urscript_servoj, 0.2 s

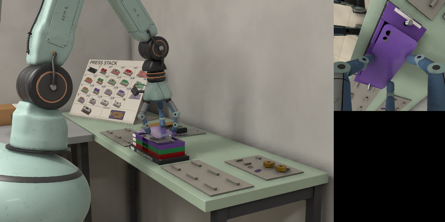R joints 16 4 132 4 30 4, 318 -100 89, 7 -3 -100, 91 -40 8, 75, tips 0 -44 147, 39 25 147, -39 26 147. Torso joints 206. Base. Camera -693 -953 374, 76 62 -17, 63 -78 -2
servoj([0.2807, 0.0642, 2.3115, 0.0718, 0.5167, 0.0781])
rq_move(120)
set_thumb([0.000, -0.044, 0.147])
set_index([0.039, 0.025, 0.147])
set_middle([-0.039, 0.026, 0.147])
set_torso([0.206])
set_base([0.000, 0.000, 0.0000])

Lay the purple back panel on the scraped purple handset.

servoj([0.2808, 0.0774, 2.3177, 0.0779, 0.4956, 0.0739])
rq_move(146)
set_thumb([0.000, -0.033, 0.145])
set_index([0.039, 0.020, 0.147])
set_middle([-0.038, 0.020, 0.147])
